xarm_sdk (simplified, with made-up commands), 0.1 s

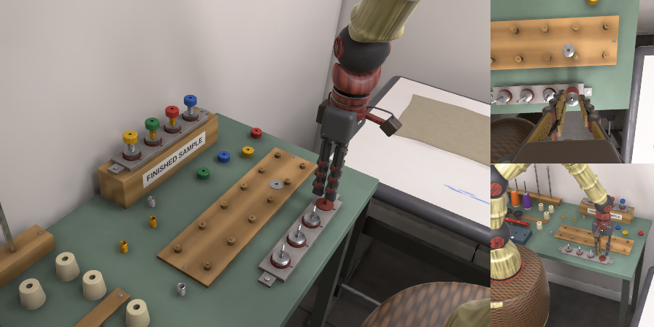R 368 -330 67, 0 0 -100, 3 -100 0, 28. Camera 147 349 623, 42 -68 -60, -82 -57 7
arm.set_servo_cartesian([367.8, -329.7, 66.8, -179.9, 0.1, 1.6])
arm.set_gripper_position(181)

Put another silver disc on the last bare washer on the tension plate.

arm.set_servo_cartesian([367.9, -329.9, 62.2, -179.9, 0.0, 1.6])
arm.set_gripper_position(144)
